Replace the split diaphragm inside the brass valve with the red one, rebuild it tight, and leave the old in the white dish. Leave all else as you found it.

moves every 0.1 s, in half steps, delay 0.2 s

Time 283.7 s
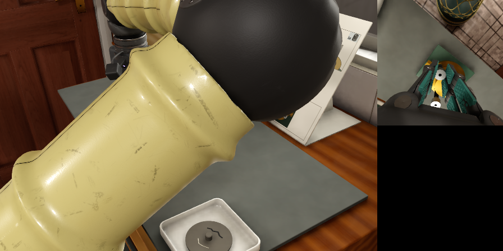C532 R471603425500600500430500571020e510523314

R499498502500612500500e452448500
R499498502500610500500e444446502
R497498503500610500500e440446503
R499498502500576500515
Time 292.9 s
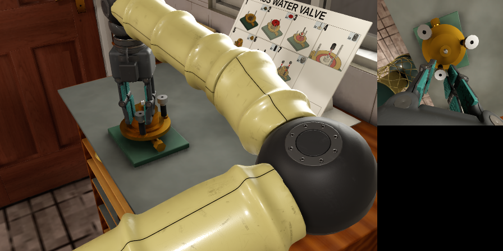C532 R470603425500600500600500496028e529563322

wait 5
R498498501
hold
hold
R498498501500544500500e498490499
R498498501500588500500
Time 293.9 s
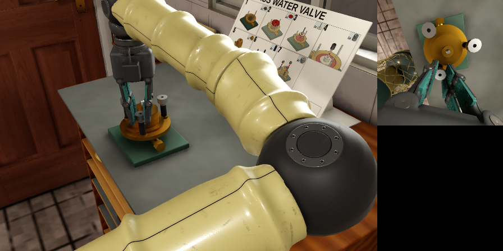C532 R470603425500600500600500501020e529563322

R498498501500604500500e492470494
R498498501500604500500
R499498502500606500500e490472495
R499498502500606500500
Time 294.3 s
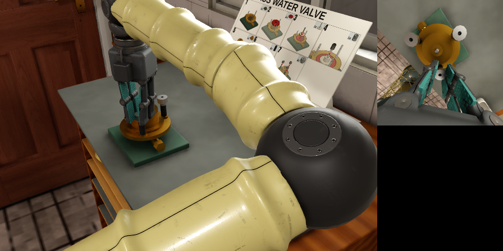C532 R470603425500600500587500451020e529559321

R499498502500606500500e490468493
R499498502500604500500
R497498503500604500500e488468493
R497498503500606500500
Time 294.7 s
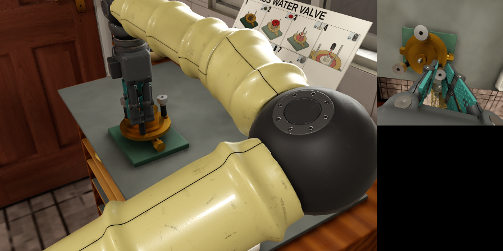C532 R470603425500600500526500403020e526552319

R497498503500606500500e486466494
R497498503500606500500
R497498503501606502500e483464492
R497498503500606500500e483466492
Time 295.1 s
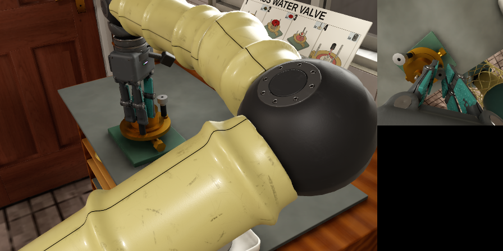C532 R470603425500600500450500414020e523545318

R497498503500606500500
R497498503500604500500e477460494
R497498503500606500500
R497498503500608500500e473456493
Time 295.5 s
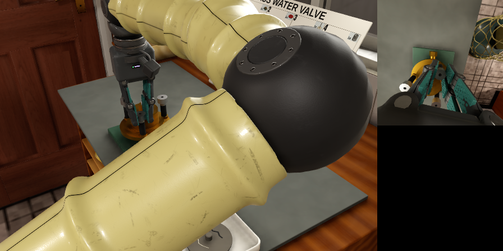C532 R470603425500600500403500476020e519536316

R497498503500610500500e473458493
R497498503500610500500
R497498503500610500500e463450496
R497498503502612499500e463452496
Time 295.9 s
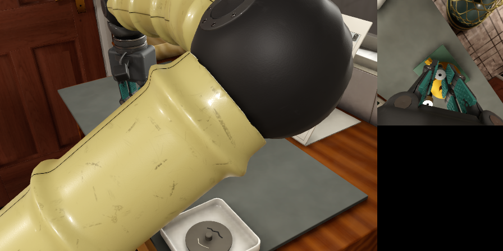C532 R470603425500600500416500554020e514527315

R497498503502612499500
R497498503500610500500e452448500
R497498503500582500514
R497498503502500499510e502500499
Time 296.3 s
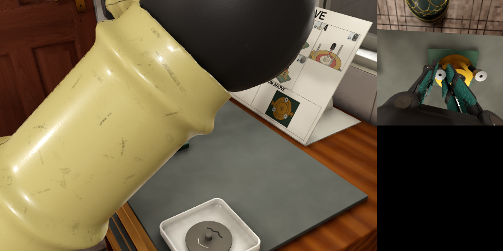C532 R471603425500600500483500599020e505516314

R499498502500426500500e535536500
R502502499500394500500e546552501
R502502499500388500500e544554502
R498498501500388500500e541552505
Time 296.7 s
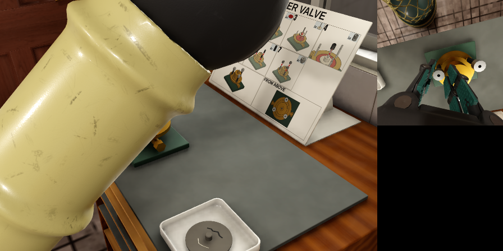C532 R470602426500600500491500600030e504515314

R498498501499390498500e537550506
R500500500499390498500
R500502500500390500500e531546506
R498500501500390500500e529548508
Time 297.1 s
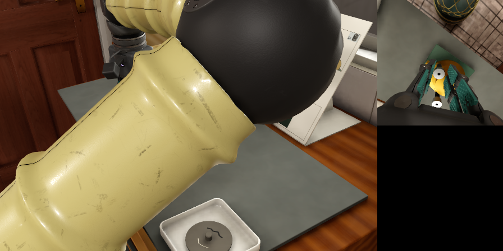C532 R470602426500600500420500560030e513526315

R500502500500390500500
R500502500500392500500e523542508
R498500501499394498500e521542508
R500500500499394498500
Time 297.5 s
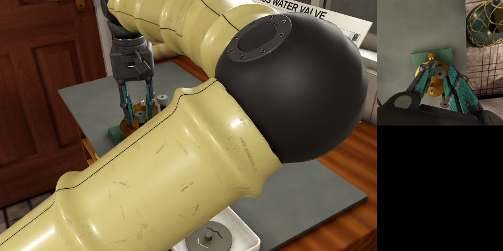C532 R470603426500600500402500481030e519536316

R500500500500396500500e517538508
R498498499500396500500
R500502500500394500500e515538510
R500500500500394500500e515538510
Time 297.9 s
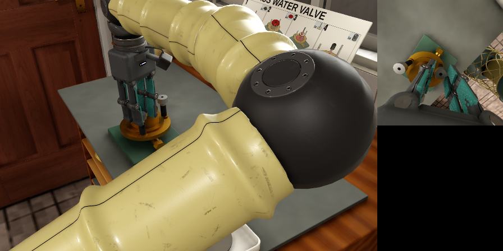C532 R470602426500600500445500417030e523544318

R500500500499396498500e514536511
R498500501499396498500
R498502501500394500500e511534509
R498500501500394500500
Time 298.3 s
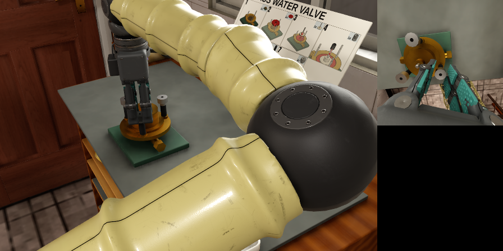C532 R470602425500600500520500402030e526552319

R500502500500396500500e509532510
R498500501500396500500e509534510
R500500500500394500500e507532510
R500500500500418500481
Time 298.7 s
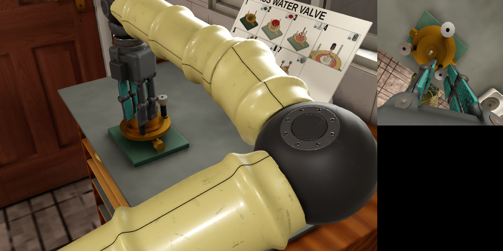C532 R470603426500600500584500446030e528559321

R500500500500460500500
R498500501500488500500
hold
hold
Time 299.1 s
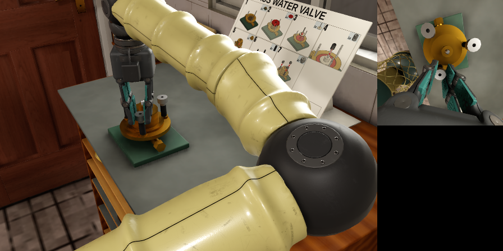C532 R470603425500600500600500500021e530563323

hold
hold
R498500501500544500500e498492499
R498500501500588500500e494480495
R499500502500604500500
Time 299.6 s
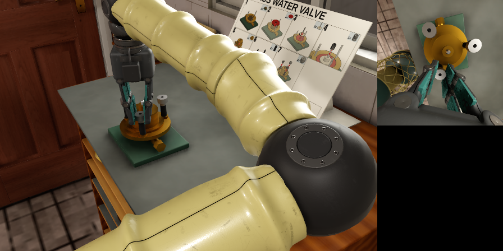C532 R470603425500600500600500498020e530563323

R499500502500606500500e491470492
R499500502500606500500
R499500502500604500500e491470492
R499500502500606500500e492474494
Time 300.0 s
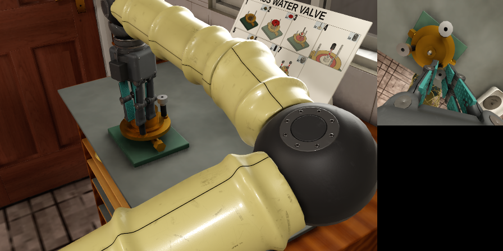C532 R470603425500600500569500428020e528558321

R499500502500606500500
R499500502500604500500e487466491
R499500502500604500500
R499500502500606500500e486466494
